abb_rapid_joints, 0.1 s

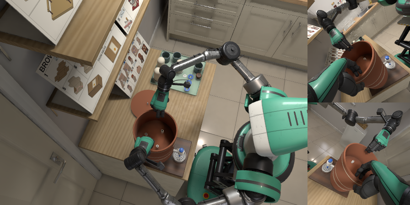R joints 116 35 -99 81 133 -69 -45, 500 -44 339, -1 0 -100, 4 100 0, 23, tips 15 28 124, 24 67 125, 6 67 125, -10 41 61, -21 39 56. L joints 79 36 -40 78 99 -105 -49, 508 168 342, 0 0 -100, 3 100 0, 24, tips 15 -28 124, 23 -68 125, 6 -67 125, -10 -41 61, -22 -40 55. Torso joints 312. Base. Camera 382 484 1556, 13 -42 -90, -96 -29 0
T_ROB_R: MoveAbsJ [116.0,34.8,-99.3,81.3,133.3,-69.4,-44.8], vmax, fine, tool0;
T_ROB_R: g_MoveTo 23.4;
T_ROB_R: Set_thumb [15.0,28.4,124.0];
T_ROB_R: Set_index [24.0,67.2,125.1];
T_ROB_R: Set_middle [6.2,66.5,125.1];
T_ROB_R: Set_ring [-10.1,40.8,61.0];
T_ROB_R: Set_little [-21.4,38.9,55.6];
T_ROB_L: MoveAbsJ [79.1,36.0,-40.0,77.5,99.3,-104.6,-48.5], vmax, fine, tool0;
T_ROB_L: g_MoveTo 23.9;
T_ROB_L: Set_thumb [14.9,-28.4,124.0];
T_ROB_L: Set_index [23.4,-68.1,125.2];
T_ROB_L: Set_middle [6.4,-66.5,125.4];
T_ROB_L: Set_ring [-10.2,-40.6,60.5];
T_ROB_L: Set_little [-22.0,-39.9,55.1];
Set_torso [311.7];
Set_base [0.0,0.0,0.0];

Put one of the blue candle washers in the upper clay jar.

T_ROB_R: MoveAbsJ [117.3,33.8,-98.1,79.2,133.9,-71.9,-44.3], vmax, fine, tool0;
T_ROB_R: g_MoveTo 24.0;
T_ROB_R: Set_thumb [15.1,27.2,124.0];
T_ROB_R: Set_index [23.2,66.4,125.1];
T_ROB_R: Set_middle [6.1,67.4,125.0];
T_ROB_R: Set_ring [-10.1,40.8,63.1];
T_ROB_R: Set_little [-21.0,39.6,57.8];
T_ROB_L: MoveAbsJ [82.1,35.6,-41.2,75.9,100.6,-105.4,-47.9], vmax, fine, tool0;
T_ROB_L: g_MoveTo 23.8;
T_ROB_L: Set_thumb [15.0,-28.0,124.0];
T_ROB_L: Set_index [23.4,-66.6,125.2];
T_ROB_L: Set_middle [6.1,-66.1,125.4];
T_ROB_L: Set_ring [-10.3,-39.3,64.1];
T_ROB_L: Set_little [-21.8,-39.8,56.9];
Set_base [0.0,-0.1,0.0];
